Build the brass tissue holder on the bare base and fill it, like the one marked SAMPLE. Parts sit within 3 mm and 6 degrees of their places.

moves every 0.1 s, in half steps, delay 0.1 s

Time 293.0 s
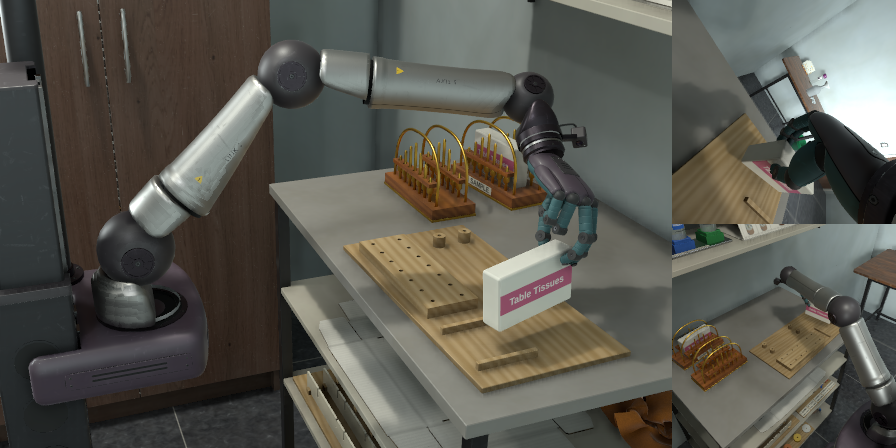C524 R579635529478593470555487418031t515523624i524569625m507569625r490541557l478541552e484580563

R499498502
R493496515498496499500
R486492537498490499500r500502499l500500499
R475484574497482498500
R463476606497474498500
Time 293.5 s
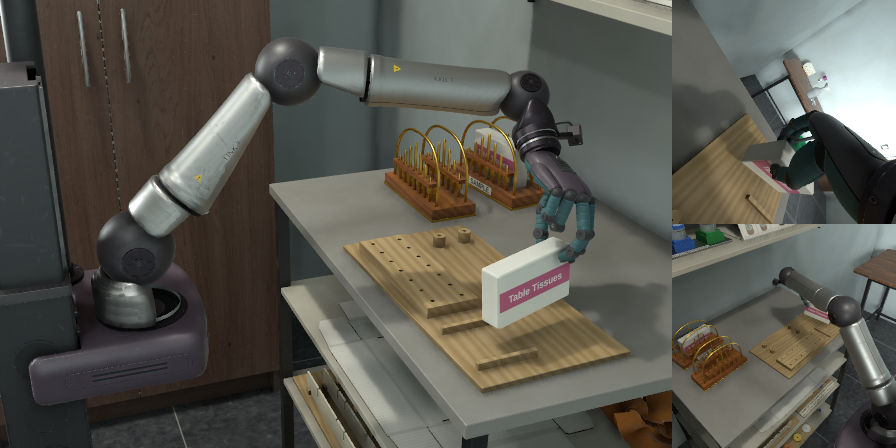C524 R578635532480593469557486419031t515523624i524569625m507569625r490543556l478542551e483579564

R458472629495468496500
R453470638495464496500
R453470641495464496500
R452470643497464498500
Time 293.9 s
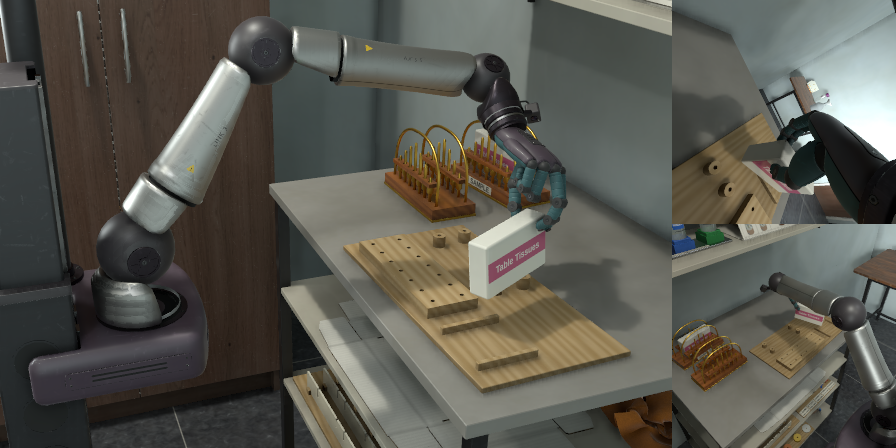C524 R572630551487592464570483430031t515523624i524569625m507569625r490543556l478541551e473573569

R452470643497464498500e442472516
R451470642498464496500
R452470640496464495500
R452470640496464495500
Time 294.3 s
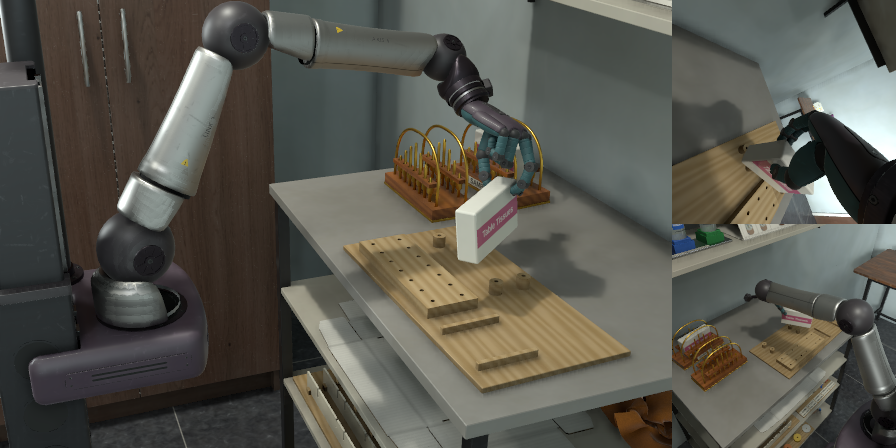C524 R565626573496592461582480446031t515523624i524569625m507569625r490543556l478541551e463568572

R452470643495464496500
R452472640495464496500
R452470640495464496500
R452470640496464495500
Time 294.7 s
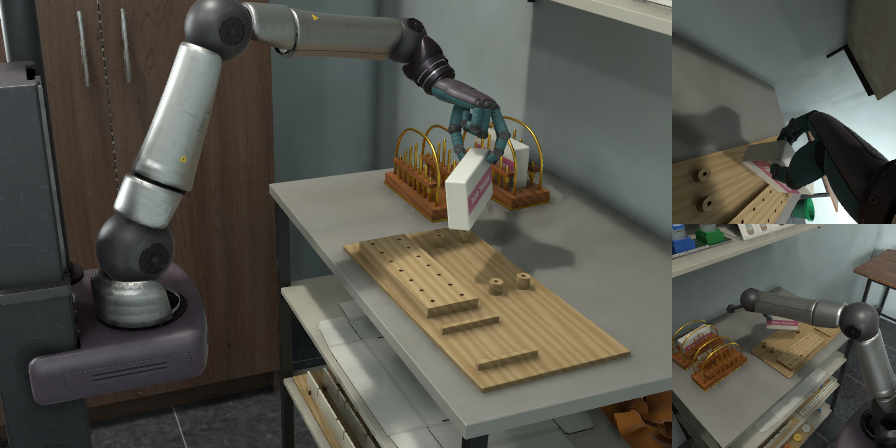C524 R558622596507591459590477463031t515523624i524569625m507569625r490543556l478541551e456566576

R452470640496464495500
R452470640496464495500
R452470640495464496500
R453470638495464496500
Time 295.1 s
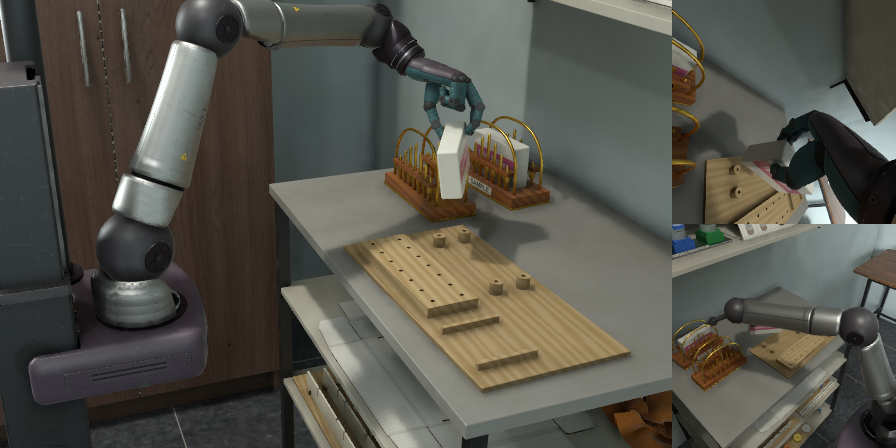C524 R552617618517590459595474482031t515523624i524569625m507569625r490543556l478541551e452566580

R452470640497464498500
R453470638498464496500
R453470638496464495500
R453470638496464495500
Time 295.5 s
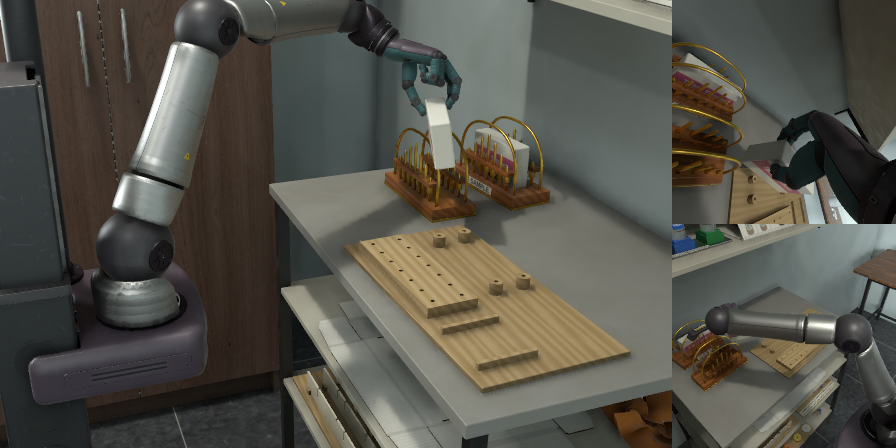C524 R545613640526588461596472501031t515523624i524569625m507569625r490543556l478541551e451568585

R453470638496464495500
R452472637496462495500e503534551
R454472634496464495500
R457478626495466496500
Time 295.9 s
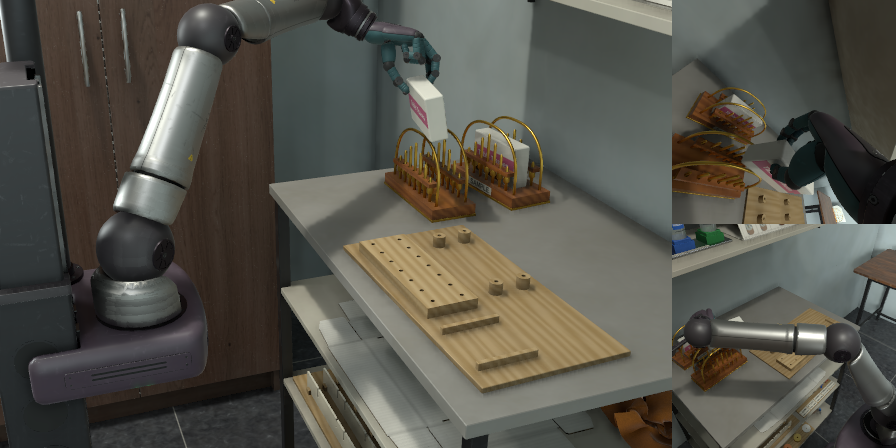C524 R538608662536587465593469520031t515523624i524569625m507569625r490543556l478541551e450572593

R468500607496472502500
R479528582494478508500
R493556551495486514500
R503574528495492516500
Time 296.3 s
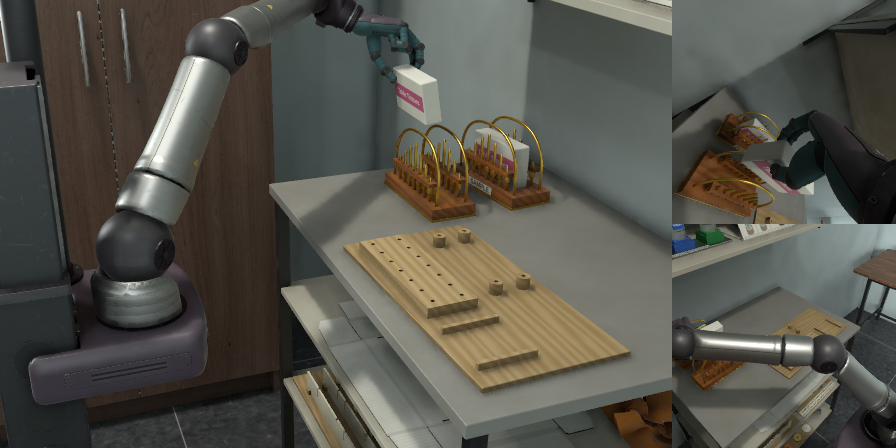C524 R533609680540586468589472535031t515523624i524569625m507569625r490543556l478541551e452580602

R510580510494498518500
R512582504494500518500
R512578501494500518500
R510572503495500516500
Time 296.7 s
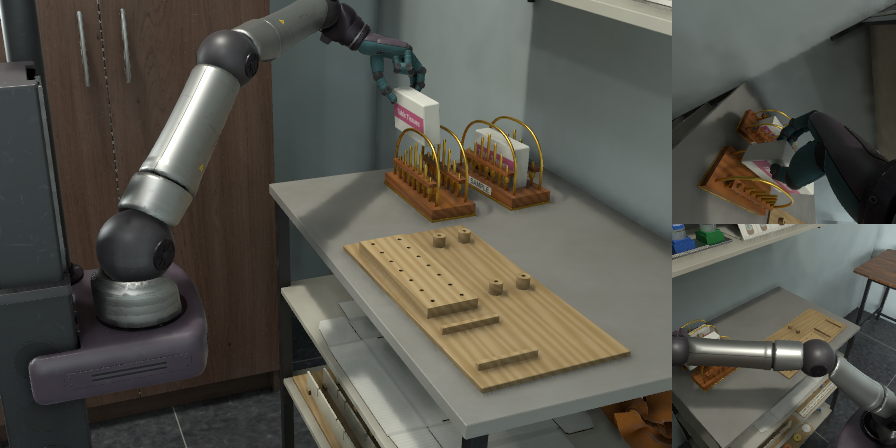C524 R535622682532588466591481538031t515523624i524569625m507569625r490543556l478541551e455585606

R507552501
R506532499498500506500
hold
R500504497
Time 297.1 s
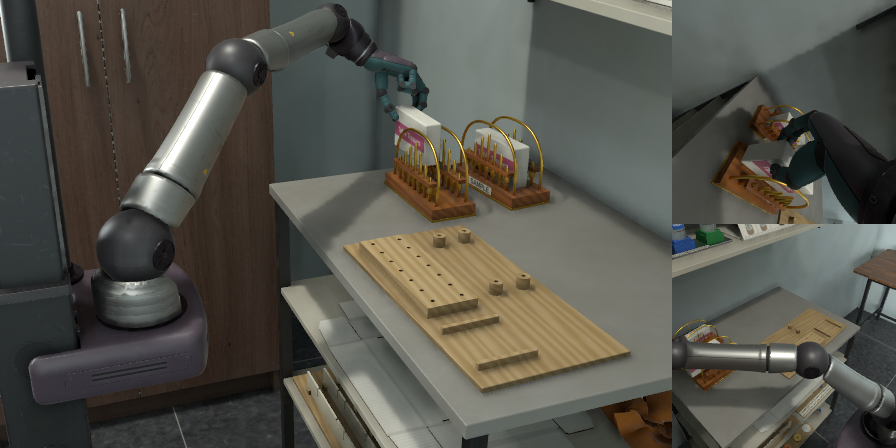C524 R536630683527589464592488538031t515523624i524569625m507569625r490543556l478541551e458589608

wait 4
R498496496
hold
hold
R498496496
hold
hold
hold
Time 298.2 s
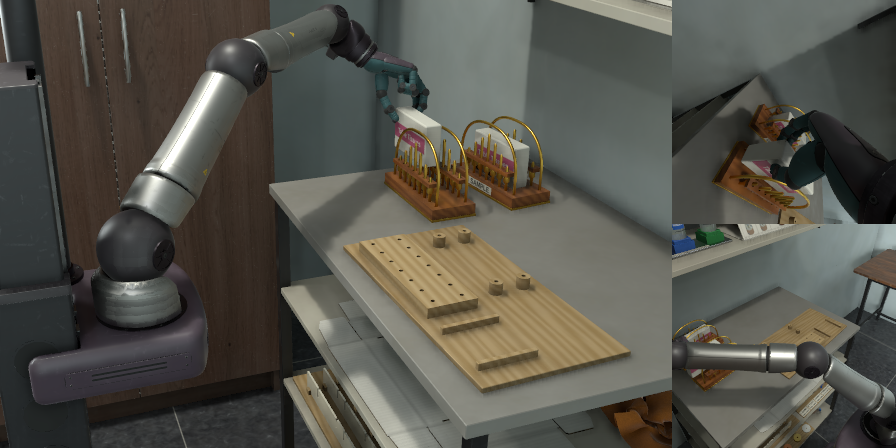C524 R536630683527589464592488538031t515523624i524569625m507569625r490543556l478541551e458589608

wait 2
R501502496
R501510496
R502524494
R501538496
R500546497
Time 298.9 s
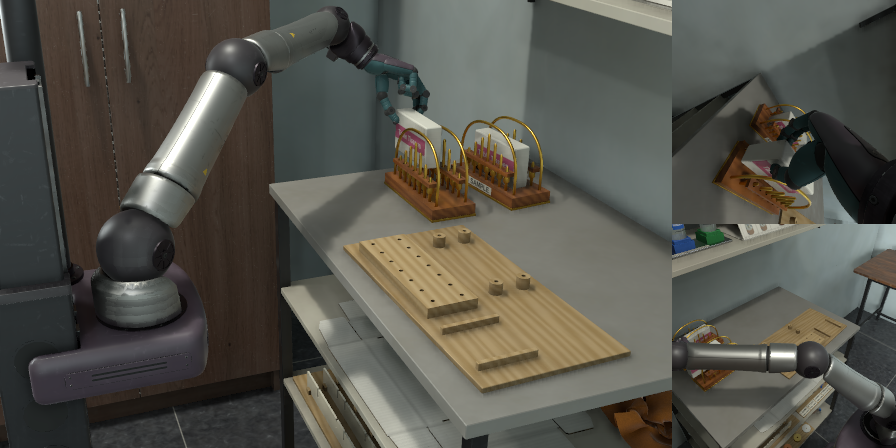C524 R536632682527589464592488538031t515523624i524569625m507569625r490543556l478541551e459589608

R500548497
R498542499
R498532496t500508499i500496500
R497520498t500503500i500499500m500498500
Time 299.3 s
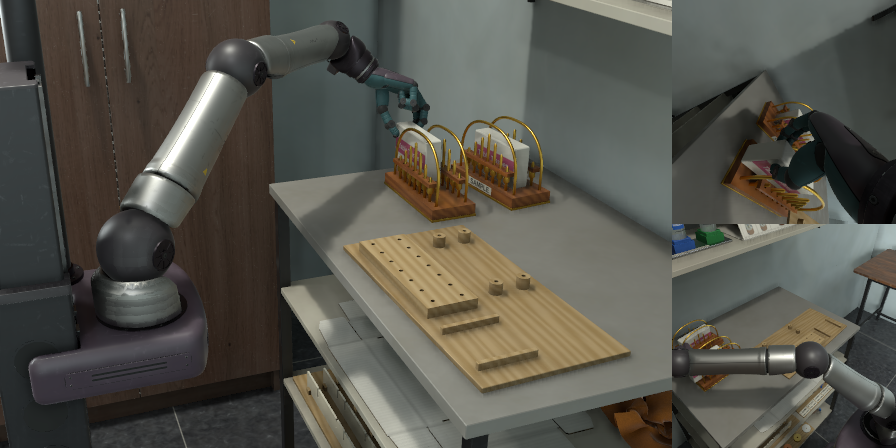C524 R536639682527589464592488538031t515523624i524569625m507569625r490543556l478541551e459589608

Rt500499500i500501500m500501500
Rt500497500i500504500m500504500
R500500497t500495500i500505500m500505500
hold
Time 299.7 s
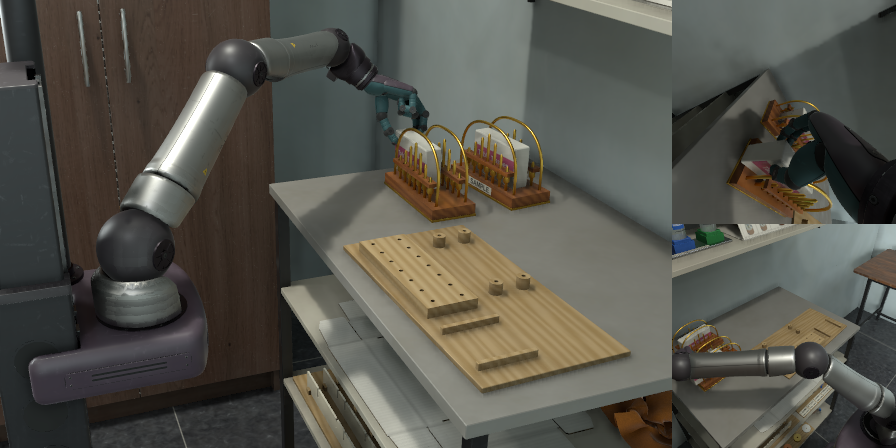C524 R536642682527589464592488538035t515520624i524570625m507571626r490543556l478541551e458589608

Rt500498500i500504500m500504500r500498504l500499503
Rr500499503
Rr500498507l501498506
R497498500r500500504
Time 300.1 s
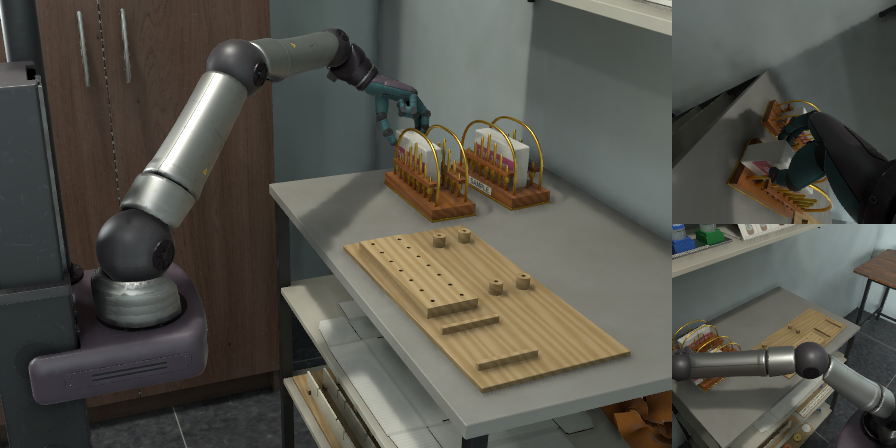C524 R536642682527589464592488538044t515517624i524576625m507576626r490542558l478541553e459589608

R491498511r500500504l500500503
R486498527r500500502l500500502
R478498544r500500502
R474500553
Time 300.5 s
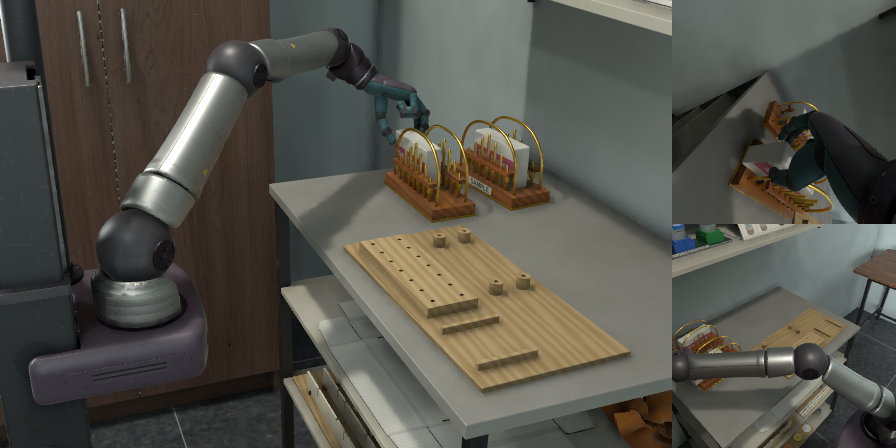C524 R536642684527589464592488538044t515517624i524576625m507577626r490542563l478540557e458591609

R459498539r500499501l501500501
R450496519r500499501l501500501
R451494495r500499501e481472488
R460492479
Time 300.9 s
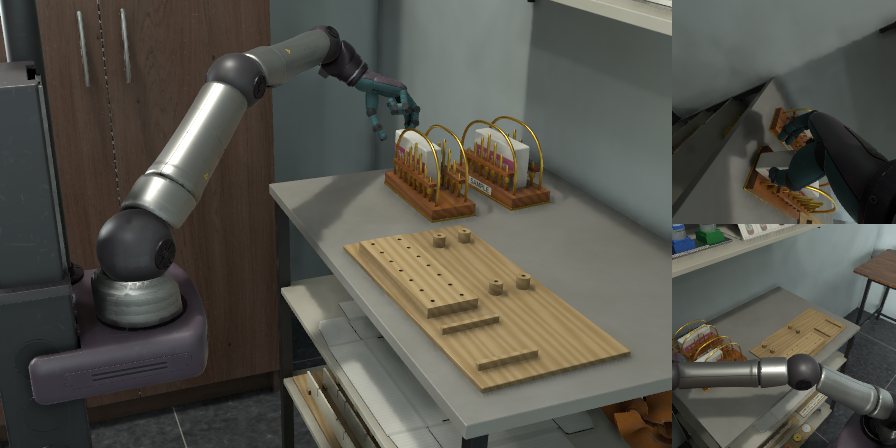C524 R530642691526589464592488538044t515517624i524576625m507577626r490541565l479539559e457596614

R481496465r500500501
R501496453
R512498446
R517498445
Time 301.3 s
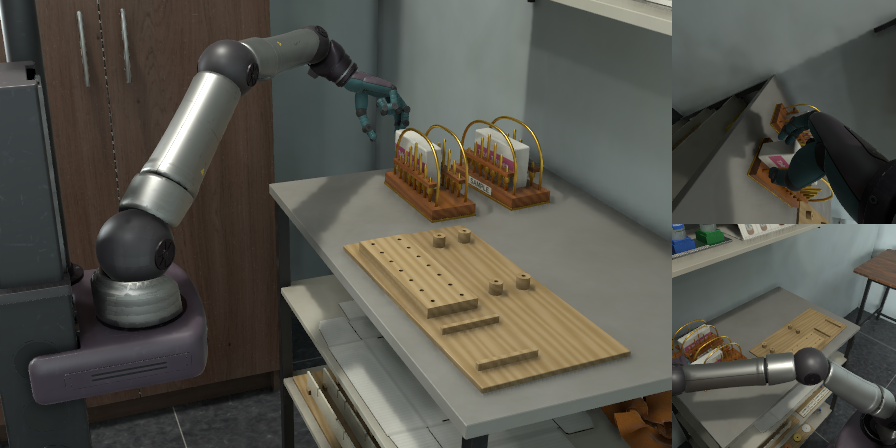C524 R526642687527589464592488538044t515517624i524576625m507577626r490540566l479539559e455589610

R513498457
R509498472
hold
R501498493
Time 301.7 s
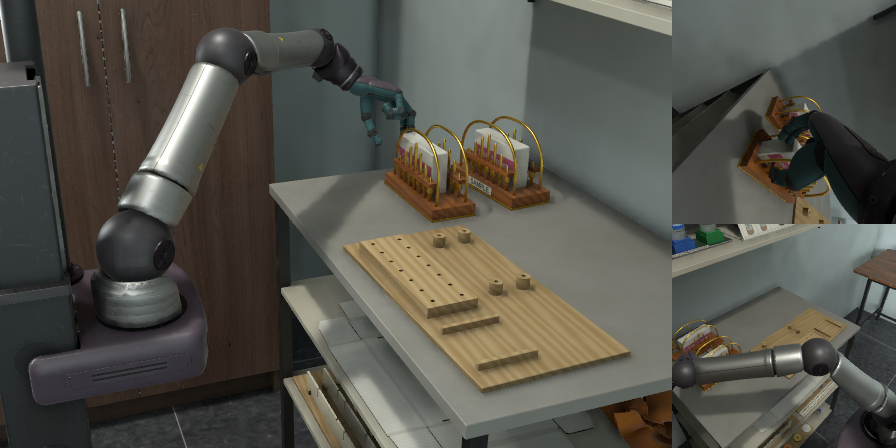C524 R529642680527589464592488538044t515517624i524576625m507577626r490541566l479539559e455584605

hold
hold
hold
R502498491
R504498485
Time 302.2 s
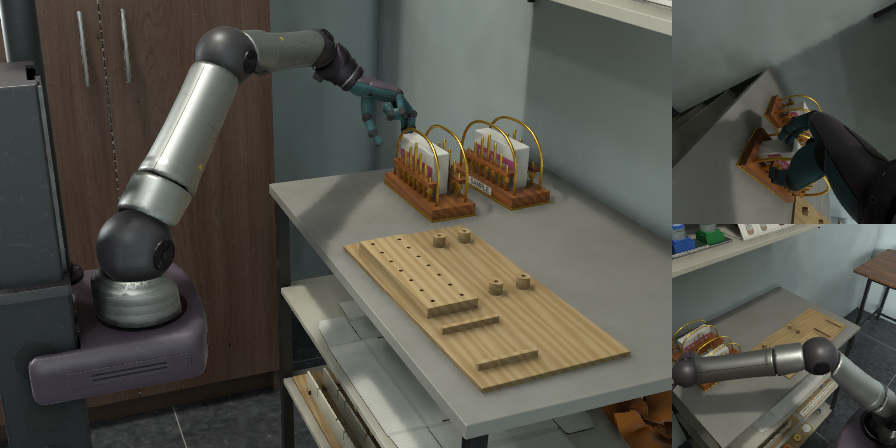C524 R529642679527589464592488538044t515517624i524576625m507577626r490541566l479539559e455583604

R507498478
R508498476
R510498475
R508498476
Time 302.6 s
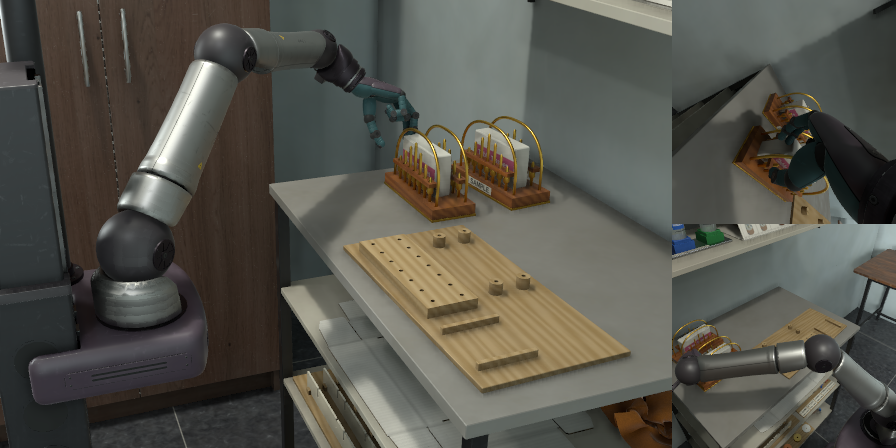C524 R530642677527589464592488538044t515517624i524576625m507577626r490541566l479539559e455582603

R506498479
R504498485
hold
hold
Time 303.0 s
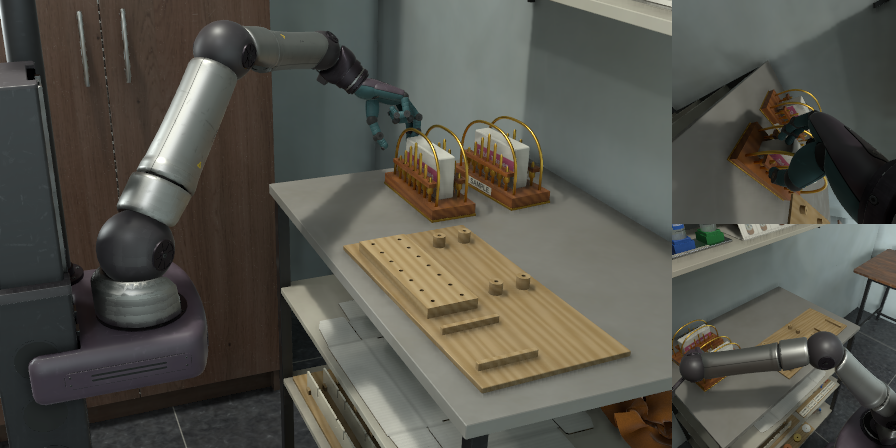C524 R531642674527589464592488538044t515517624i524576625m507577626r490541566l479539559e455580601

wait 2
R496498502
R493496509
R491488518
R488474521
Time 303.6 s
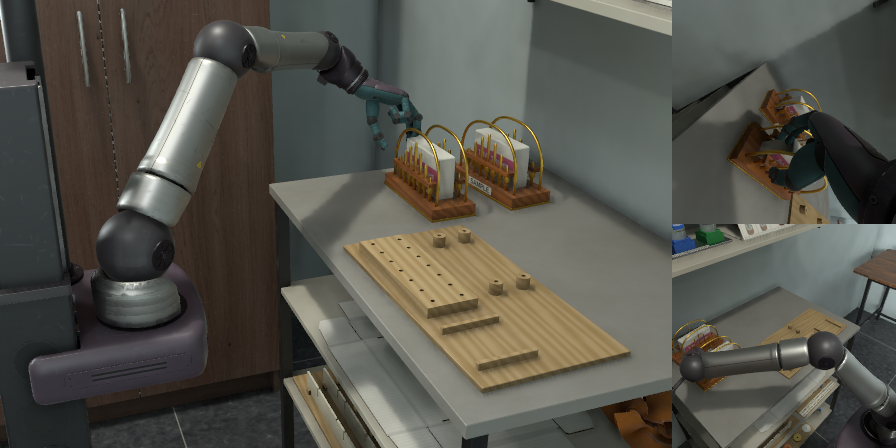C524 R531642674527589464592488538044t515517624i524576625m507577626r490541566l479539559e455580601

R485454509503498500500
R480438487509498502500
R469430455518498504500
R455428427526496505500
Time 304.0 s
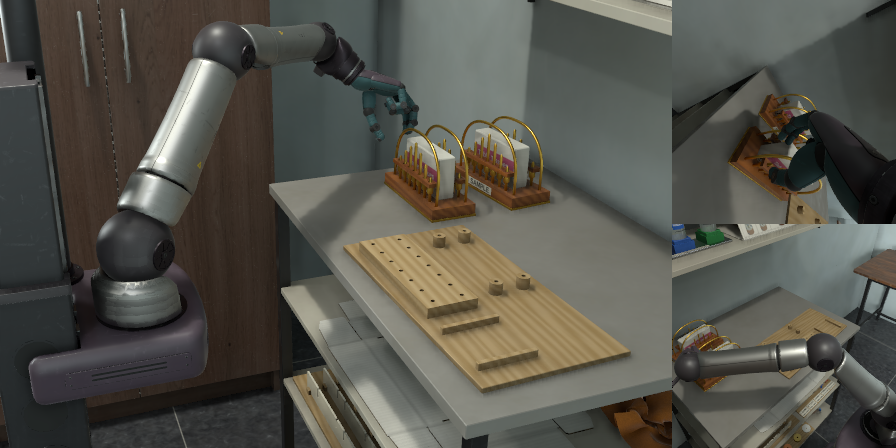C524 R529637677527590465592488538044t515517624i524576625m507577626r490541566l479539559e454580601

R443430407535496507500
R435430398539496508500
R431430393541496509500
R431432393541496509500
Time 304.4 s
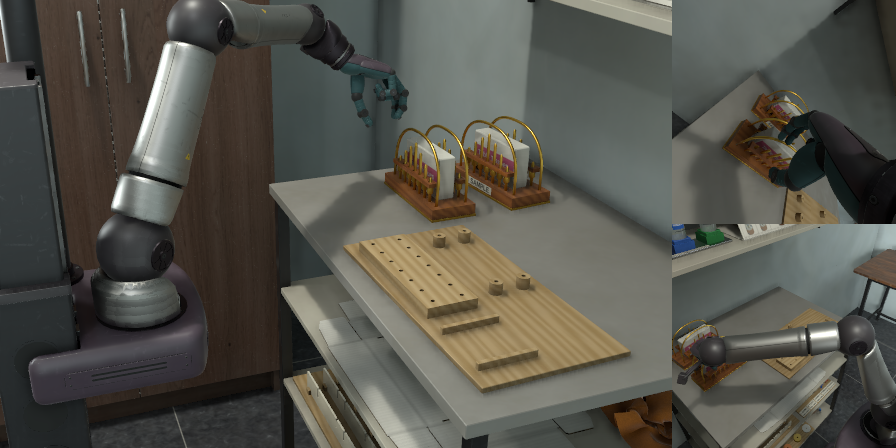C524 R522626665525595481591484538044t515517624i524576625m507577626r490541566l479539559e447566583

R437438402537496508500
R448448417532496507500
R463464443522498504500
R480478467513498503500
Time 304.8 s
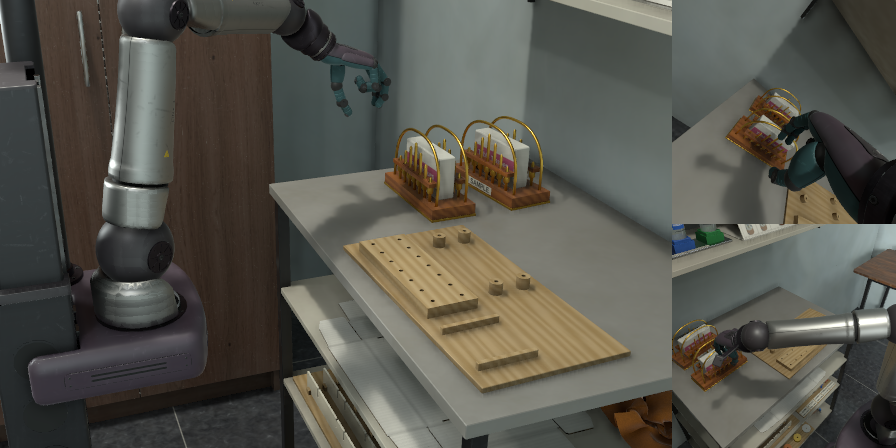C524 R512616651521598502591480536044t515517624i524576625m507577626r490541566l479539559e434557561

R489490484
hold
hold
R500498497
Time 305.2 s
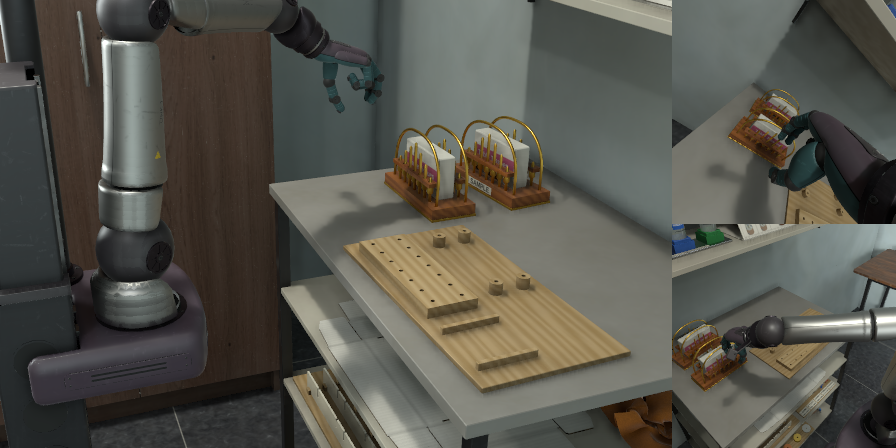C524 R509614647519598507591479536044t515517624i524576625m507577626r490541566l479539559e430556555

hold
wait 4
R513504500t500512500i500489500m500489500
R530510503t500504500i500498500m499498500
R561522509501500498500t500503500i500496500m500496500
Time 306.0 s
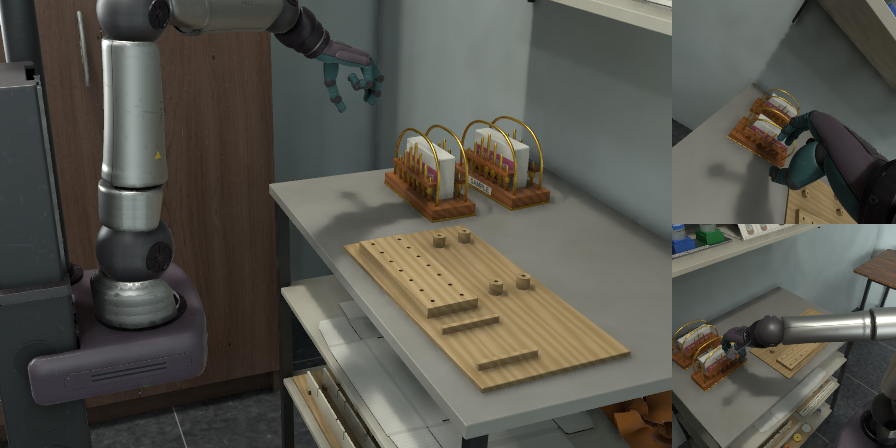C524 R510614647519598507591479536034t515522624i524571626m507572626r490540566l479539559e430556555

R589532516502500497500t500504500i500495500m500495500
R611538518t500504500i500495500m500494500
R619542519502500494500t500504500i500495500m500495500
R611538518t500502499m500498499
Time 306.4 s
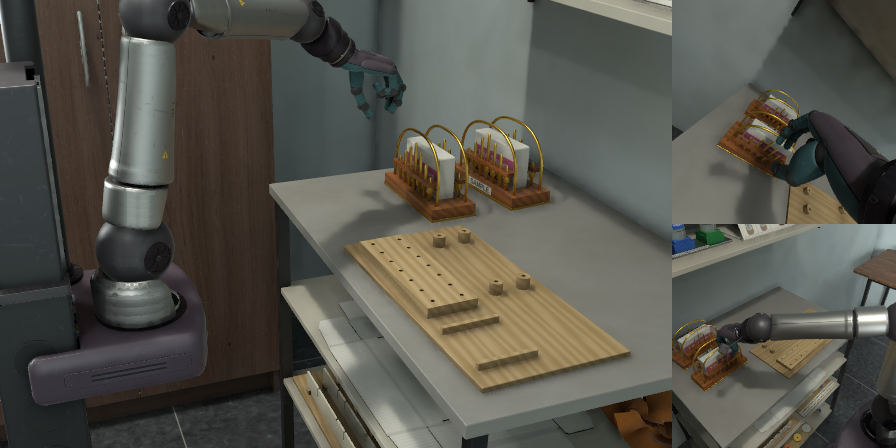C524 R523619650520598508591478536025t515526625i524567626m506567626r490541566l479539559e436557561

R595532515t500507498i499496499m500496498r500500498l500500499
R564520509502500497500t500501500i500499500m500499500r500499500l500500501
R535512504t500504499i500498499m500498499r500500499l500500499
R514504501t500507499i500496499m500497499r500500497l500500497
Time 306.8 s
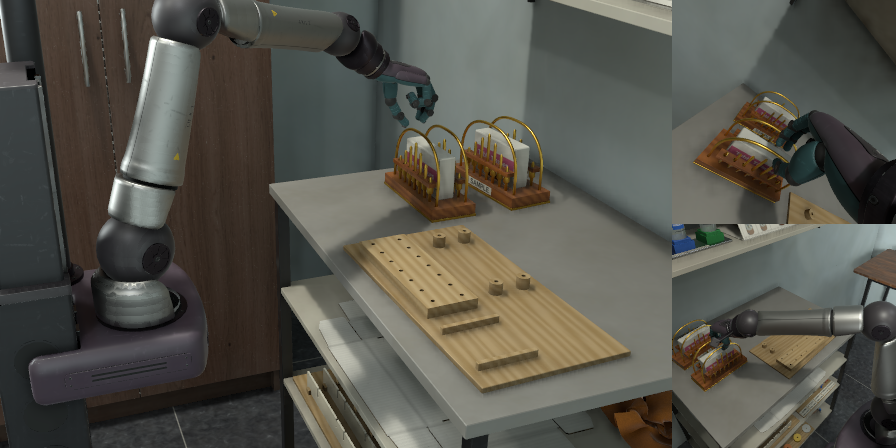C524 R537624653522597508590477536019t515530624i524564625m506564625r490540565l479539559e446560569

R504500498t500499500i500502500m500501500r500500501l500500501
Rt500496501i500503501l500500501
Rr500500502
hold
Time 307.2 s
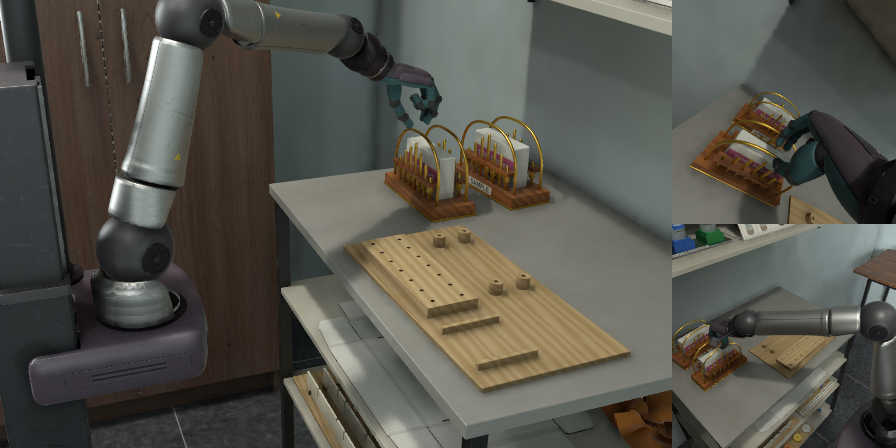C524 R539625653522597509590476536021t515529624i524565626m507565625r490540566l478539559e447561570

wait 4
R501510498
R503524500
R503534500
R501534498
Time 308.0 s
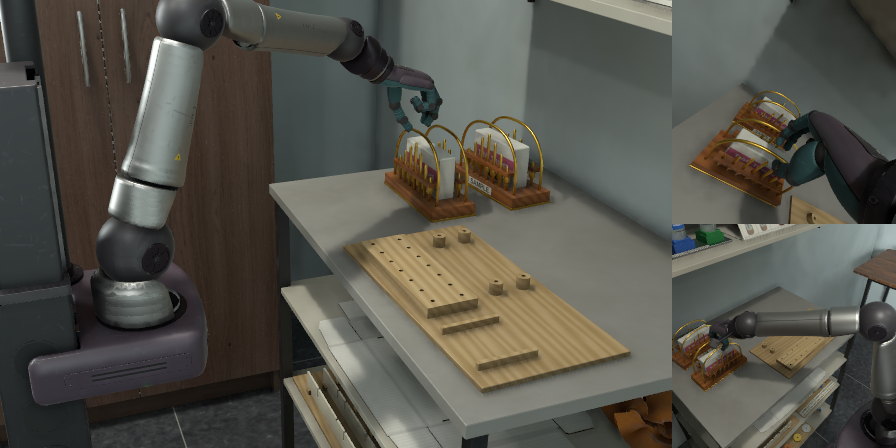C524 R539627653522597509590476536022t515528624i524565626m507565625r490540566l478539559e447561570

R496524495
R489514494
R488504493501500498500
R488500493
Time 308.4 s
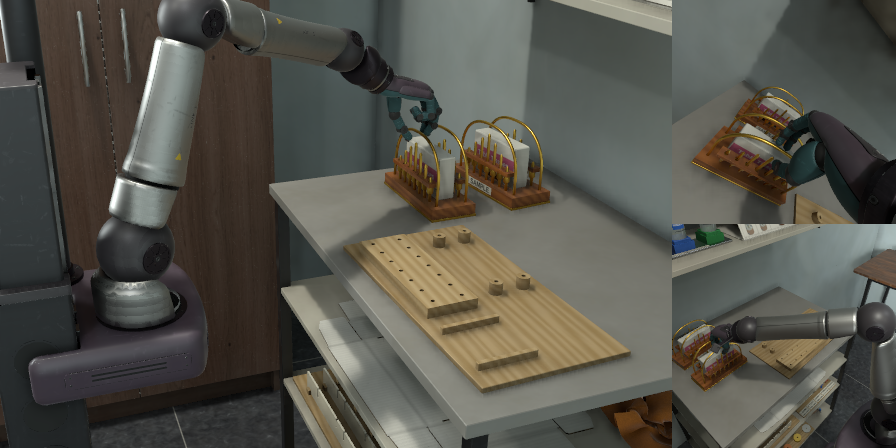C524 R539631653523597509590476536022t515528624i524565626m507565625r490540566l478539559e447562572

R489500494
R491498495
R491498495
R492498494
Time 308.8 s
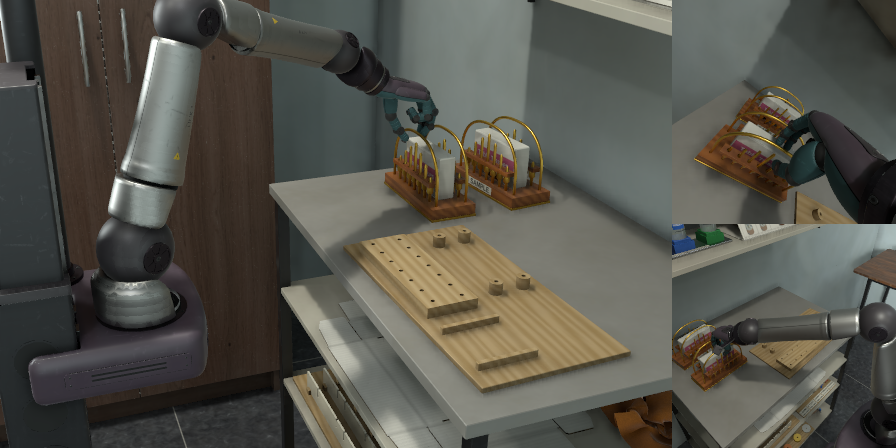C524 R537631653523597509590475536022t515528624i524565626m507565625r490540566l478539559e446561571

R498496496
R506496499
R509496502
R507496501
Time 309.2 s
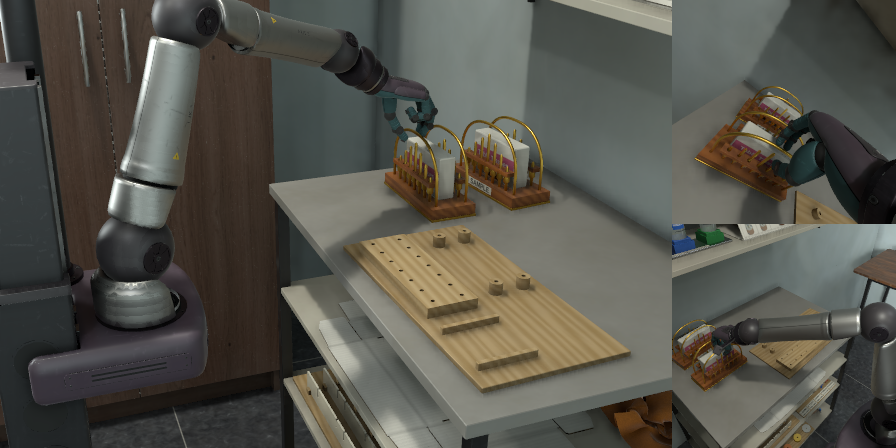C524 R537631652523597509590475536022t515528624i524565626m507565625r490540566l478539559e446561571

hold
R501496498
hold
hold
hold
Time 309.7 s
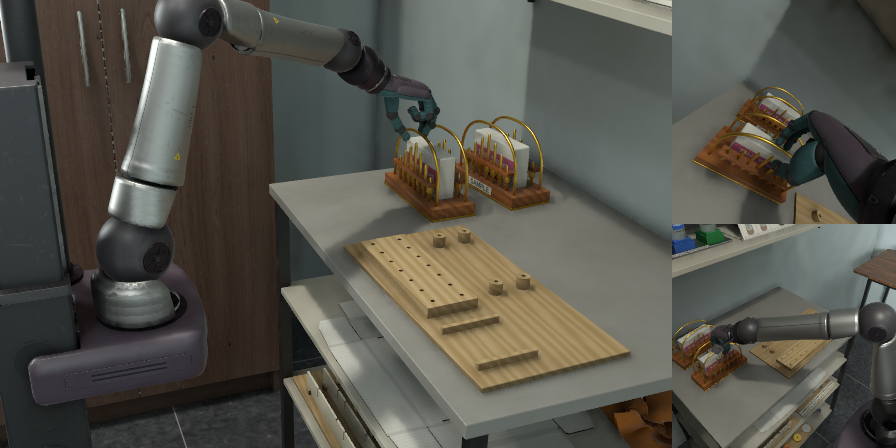C524 R538630653523597509590475536022t515528624i524565626m507565625r490540566l478539559e447561571

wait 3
R498498496
R495498496
R494498495
R491498495
R492498494
R492498494
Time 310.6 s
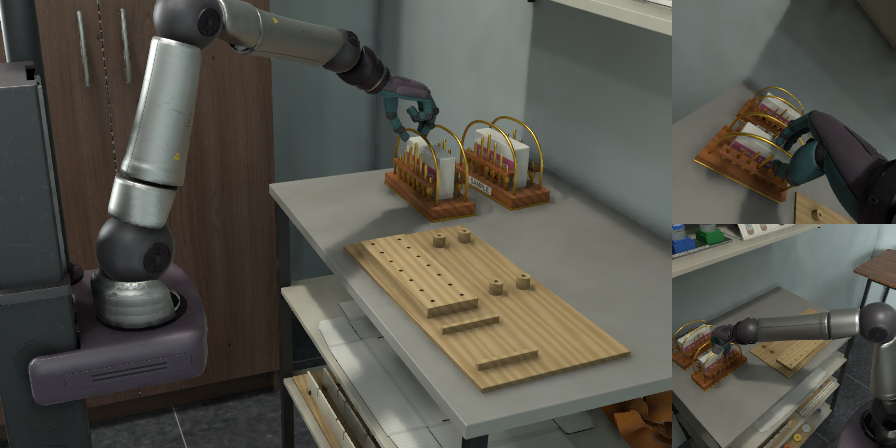C524 R537630653523597509590475536022t515528624i524565626m507565625r490540566l478539559e446561571

R494498495
R494498495
hold
hold
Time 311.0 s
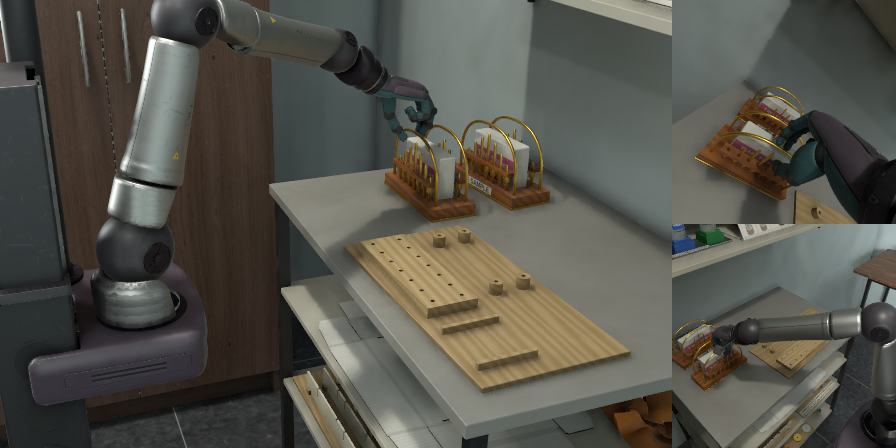C524 R536630652523597509590475536022t515528624i524565626m507565625r490540566l478539559e445561570

hold
hold
hold
R497498498
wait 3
R500498497
R501498498
hold
R503498500
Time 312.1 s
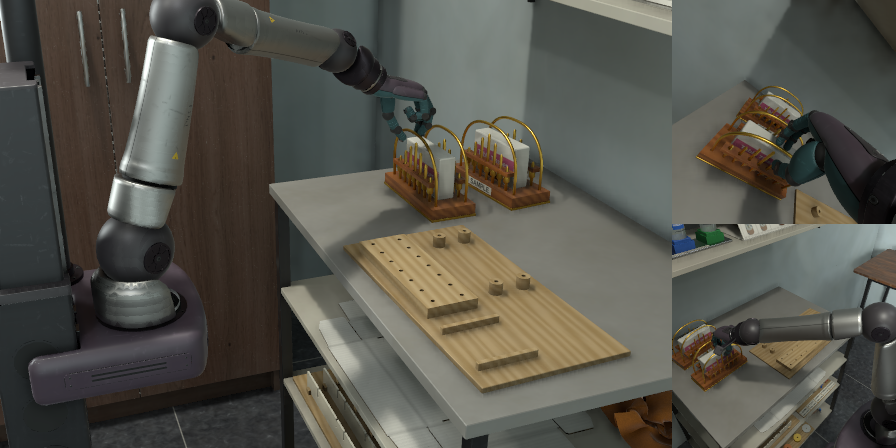C524 R536630652523597509590475536022t515528624i524565626m507565625r490540566l478539559e445561570

hold
R503498500
R503500500
R504500498
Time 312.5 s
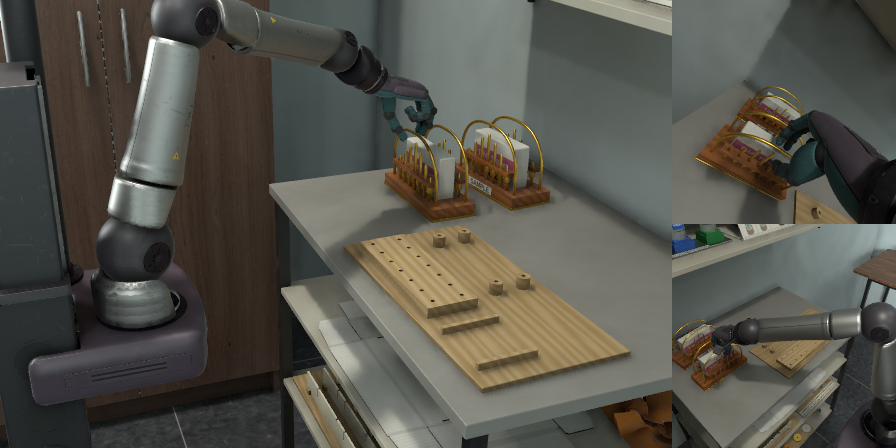C524 R537630652523597509590475536022t515528624i524565626m507565625r490540566l478539559e445561570

R506498499
hold
hold
hold
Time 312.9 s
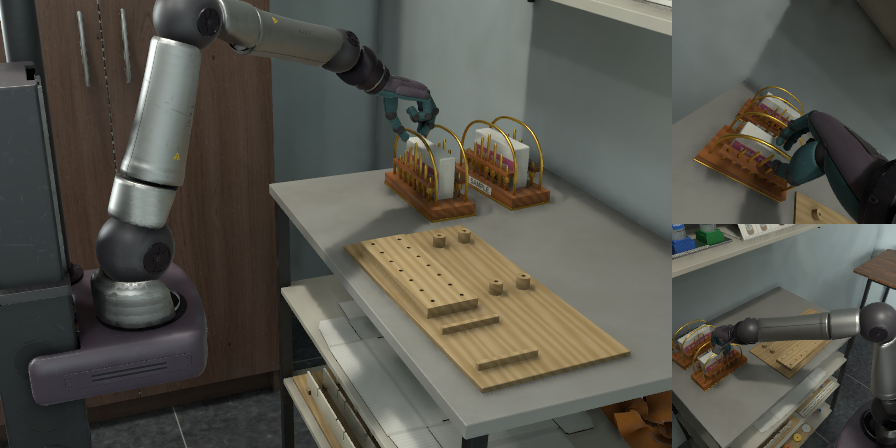C524 R537630653523597509590475536022t515528624i524565626m507565625r490540566l478539559e446561571

hold
R495486496
R492474494
R486454492
R480440490t500494501i500506500m500507501
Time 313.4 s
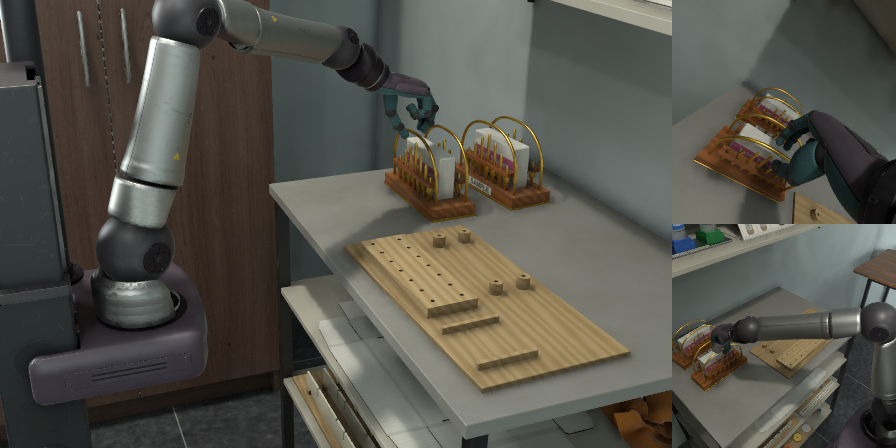C524 R537628652523597509590475536022t515528624i524565626m507565625r490540566l478539559e446561570

R460438486500500503500t500485501i500515500m500515501
R435444480t500486500m500514500
R405452472499500504500
R387456466499500504500
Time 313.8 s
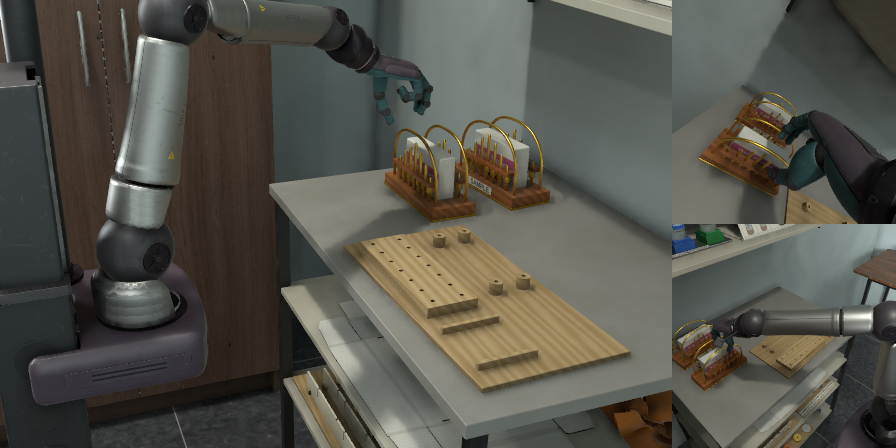C524 R531620650522597509590476535048t515515625i524579626m507579625r490540566l478539559e442559566

R385462466498500506500
R398468469
R429478478
R458486485
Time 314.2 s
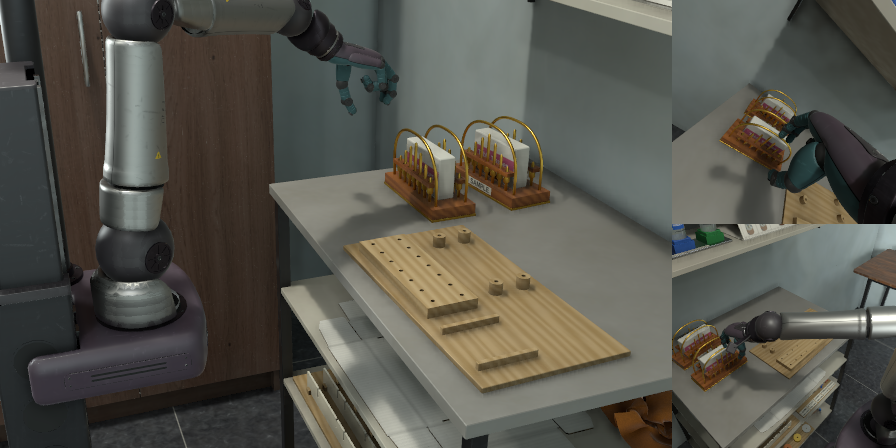C524 R514614646520598509591478535051t515513624i524580626m507580625r490540566l478539559e432556556

R481494492499500502500
hold
hold
hold
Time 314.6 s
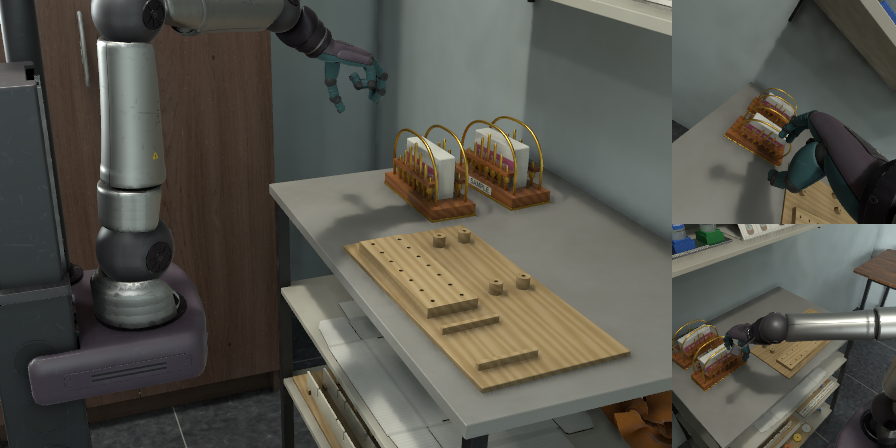C524 R510613645519598508591479536052t515513624i524580626m507580625r490540566l478539559e429555553

hold
hold
hold
hold
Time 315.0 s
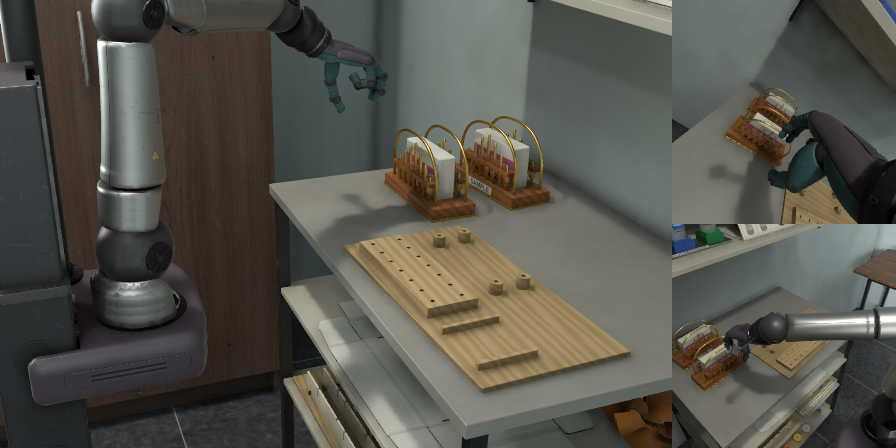C524 R510613645519598508591479536052t515513624i524580626m507580625r490540566l478539559e429555553

hold
hold
hold
hold
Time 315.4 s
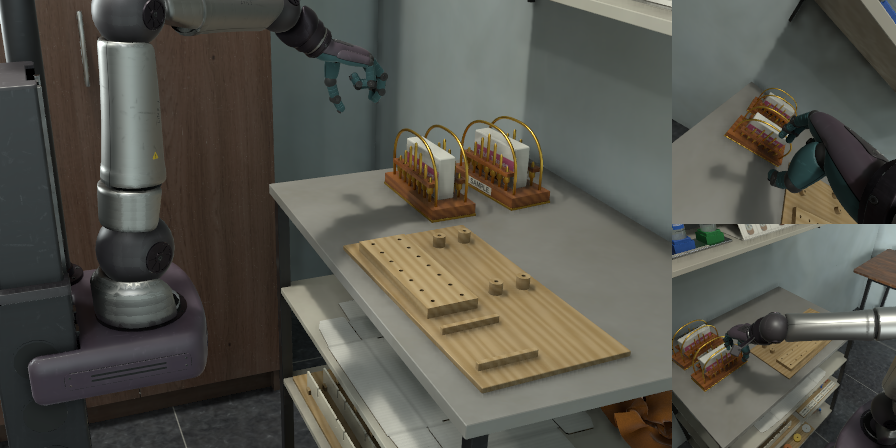C524 R510613645519598508591479536052t515513624i524580626m507580625r490540566l478539559e429555553

done
